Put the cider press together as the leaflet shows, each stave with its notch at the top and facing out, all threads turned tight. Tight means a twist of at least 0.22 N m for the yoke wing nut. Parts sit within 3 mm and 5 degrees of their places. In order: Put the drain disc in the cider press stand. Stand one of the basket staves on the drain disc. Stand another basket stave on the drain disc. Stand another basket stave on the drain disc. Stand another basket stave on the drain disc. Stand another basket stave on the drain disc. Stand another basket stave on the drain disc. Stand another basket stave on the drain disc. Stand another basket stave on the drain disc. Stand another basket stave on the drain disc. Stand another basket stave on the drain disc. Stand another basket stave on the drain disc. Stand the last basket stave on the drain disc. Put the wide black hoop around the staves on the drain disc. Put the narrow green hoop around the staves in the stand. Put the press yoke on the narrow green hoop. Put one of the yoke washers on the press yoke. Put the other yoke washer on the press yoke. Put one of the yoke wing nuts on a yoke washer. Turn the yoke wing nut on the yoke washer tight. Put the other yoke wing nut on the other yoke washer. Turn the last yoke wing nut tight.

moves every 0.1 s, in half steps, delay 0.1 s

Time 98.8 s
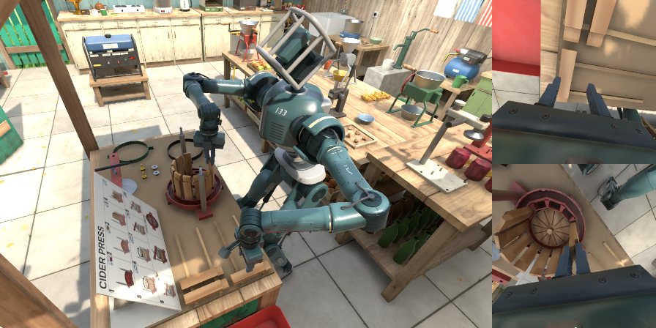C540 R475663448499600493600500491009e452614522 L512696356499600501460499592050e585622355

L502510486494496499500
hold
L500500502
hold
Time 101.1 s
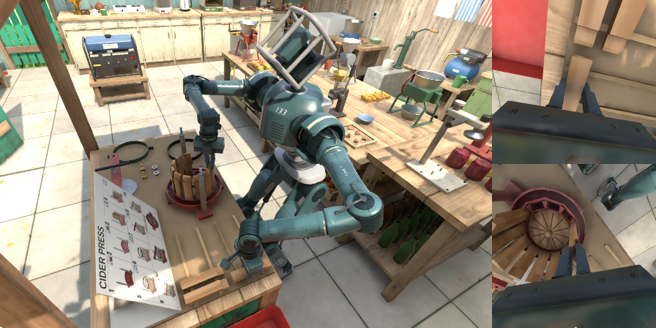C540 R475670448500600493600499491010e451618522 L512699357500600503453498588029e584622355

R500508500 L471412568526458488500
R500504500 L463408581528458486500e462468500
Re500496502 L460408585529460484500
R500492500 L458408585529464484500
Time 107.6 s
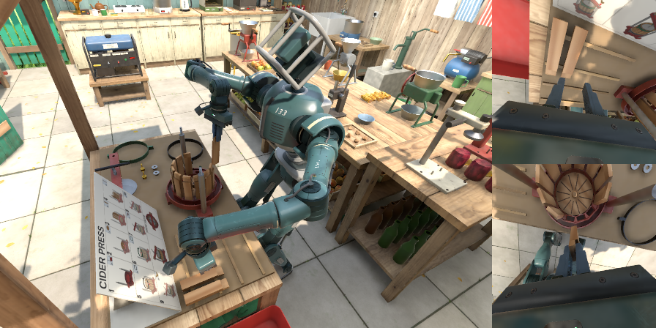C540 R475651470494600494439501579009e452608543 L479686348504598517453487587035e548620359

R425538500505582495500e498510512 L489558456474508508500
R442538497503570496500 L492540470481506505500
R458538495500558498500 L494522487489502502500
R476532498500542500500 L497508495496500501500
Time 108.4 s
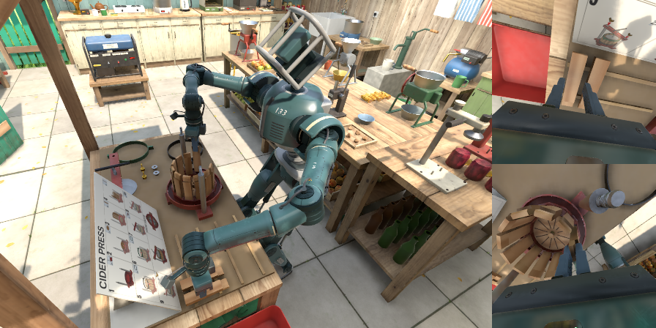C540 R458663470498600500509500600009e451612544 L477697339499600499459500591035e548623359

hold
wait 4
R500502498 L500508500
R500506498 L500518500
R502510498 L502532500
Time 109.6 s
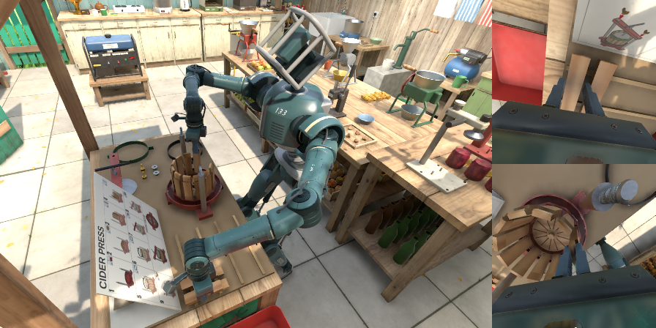C540 R458666469497600501509500600009e451613543 L477707339499600500459500591035e546628360

R502506500 L500508500
hold
R500500500
hold
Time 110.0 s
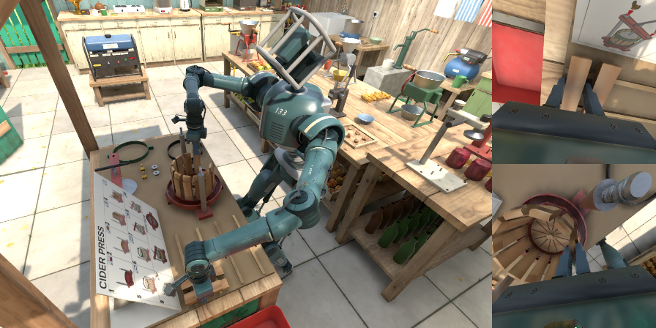C540 R458667469497600501509500600009e451614543 L477708339499600499459500591035e546628360

L500500500500500500485
hold
hold
hold
hold
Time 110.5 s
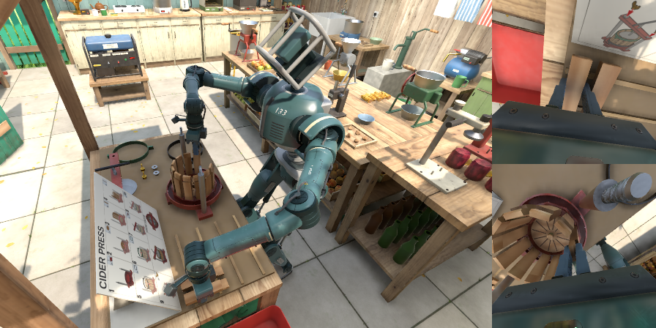C540 R458667469497600501509500600009e451614543 L477708339499600499459500591029e546628360

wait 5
R500504500 L500490500
R500510500 L500476500502498500500
R500516500 L498454500506490503500
R500518500500500500510 L496436501511476506500
R500516500 L491418503523452508500
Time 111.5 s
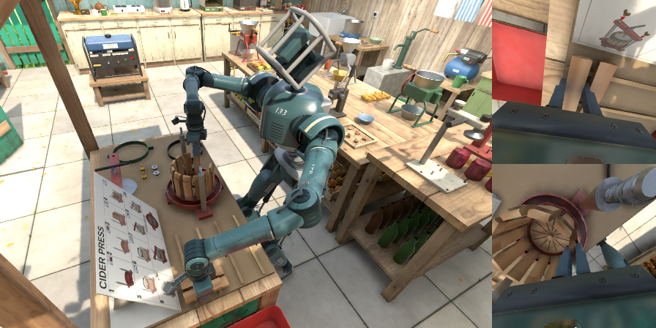C540 R458669469497600501509500600009e451615543 L477701339498600502454497589029e548625359

L483404503533434511500
R500504500 L476392508539424508500
R500500500 L471384518544424505500
R500494500 L466382533546428501500
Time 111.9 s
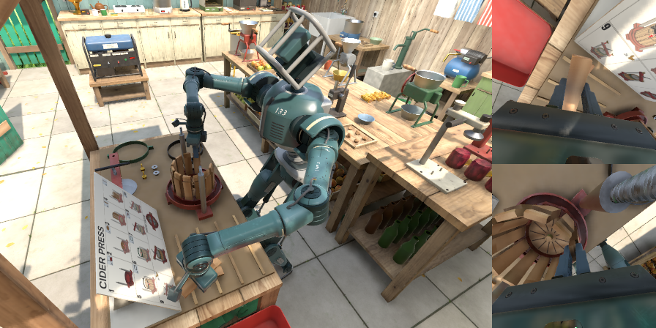C540 R458671469497600501509499600019e451616543 L472676341483595526416472546029e550620359

R500482500498498500500 L464386549545434497500e497464506
R497458493492492497500 L463396569544440493500
R492432485483484493508 L463408583542446492500
R481412465471470489500 L464422598540454490500
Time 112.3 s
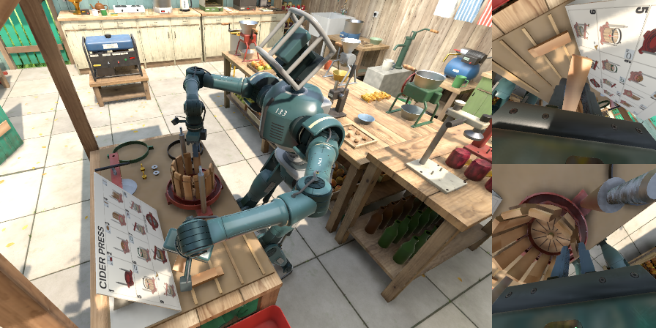C540 R458665468499600497505503600023e451614545 L465656353471586543405468499029e550613359

R470404447461460488500 L467436606538460490500
R460402435455456489500 L468450614534464489500
R456404430455458489500e499494484 L469462617532468489500
R456408434459462491500e498494473 L471474621528474490500
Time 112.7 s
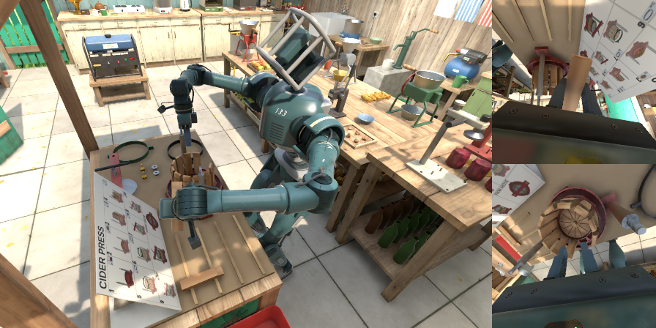C540 R450641455514593467475536590027e451612544 L457642379462574556409482462029e552610359

R457410441460468494500 L473482623526478492500
R463422450464474494500 L477490620522482491500
R472430457468478495500 L480496616517486493500
R481448467474484498500 L481502610513490494500
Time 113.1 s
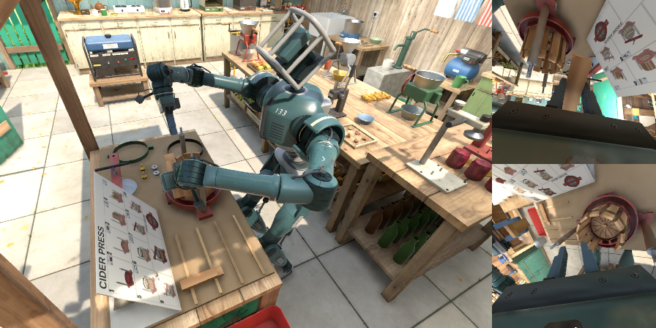C540 R442623444528581448460559570027e451612536 L452639405459567562415495448029e549609360

R487466478482488499500 L482506600509492495500
R494484489 L487508585507496497500
L491508567504498499500
L495506544
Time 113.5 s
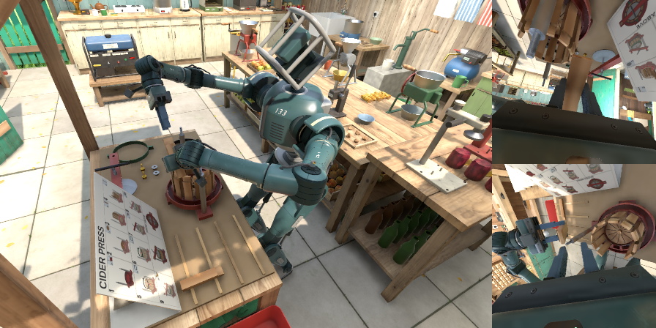C540 R441619441531576443457565563027e451611533 L449641424458565564417500445029e543607363

L496502524
hold
hold
hold
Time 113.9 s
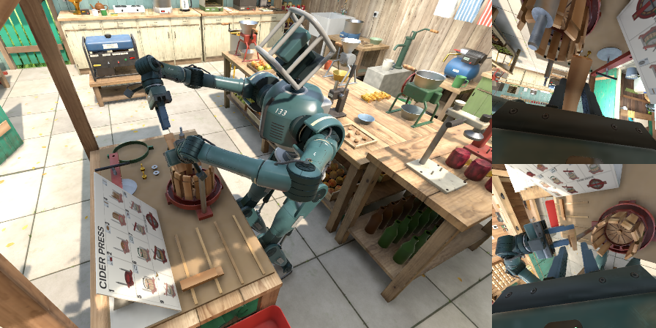C540 R441619441531576443457565563027e451611533 L449641427458564564417500445029e542607364

L500500500
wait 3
R503504496498500500500
R505510493
R508518485
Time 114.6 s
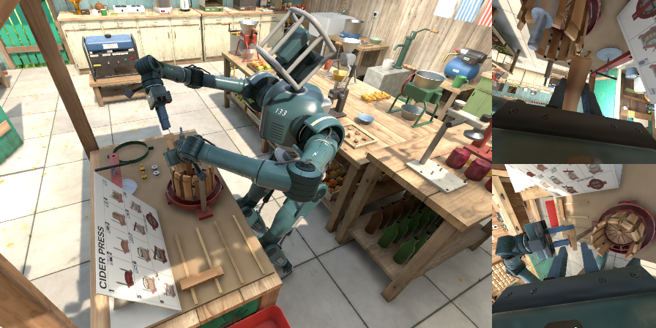C540 R441620440531576442457565562027e451612533 L449641427458564564417500445029e542607364

R511524480
R511524480
R511522483
R506514489
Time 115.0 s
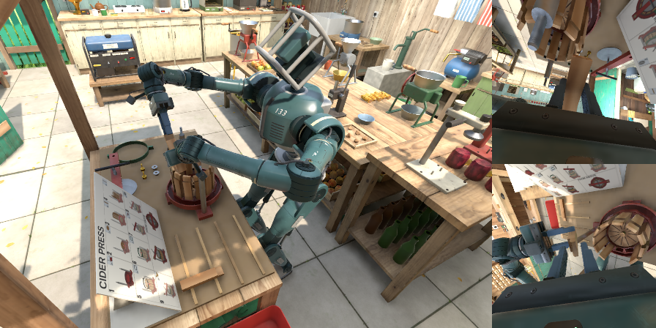C540 R443625436531576442457565563027e450614532 L449641427458564564417500445029e542607364

R503506494
hold
R500500500500500500473
hold
